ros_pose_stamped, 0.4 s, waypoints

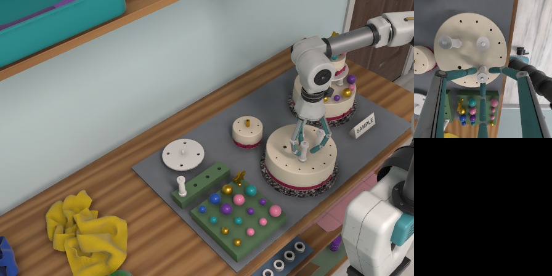R 376 -154 157, 0 0 -100, -88 48 0, 34, tips 0 -23 200, 20 12 199, -20 12 199. Camera -177 645 1158, 56 -44 -71, -65 -76 -4
pose: {position: {x: 0.3759, y: -0.1542, z: 0.1566}, orientation: {x: 0.512, y: -0.859, z: -0.001, w: 0.002}}
gripper: {position: 0.0336}
thumb: {thumb_x: 0.0000, thumb_y: -0.0232, thumb_z: 0.1995}
index: {index_x: 0.0201, index_y: 0.0116, index_z: 0.1994}
middle: {middle_x: -0.0201, middle_y: 0.0116, middle_z: 0.1995}

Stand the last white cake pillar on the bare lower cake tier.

pose: {position: {x: 0.3820, y: -0.1416, z: 0.1997}, orientation: {x: 0.513, y: -0.858, z: 0.000, w: 0.001}}
thumb: {thumb_x: 0.0000, thumb_y: -0.0233, thumb_z: 0.1995}
index: {index_x: 0.0190, index_y: 0.0109, index_z: 0.1994}
middle: {middle_x: -0.0202, middle_y: 0.0118, middle_z: 0.1994}
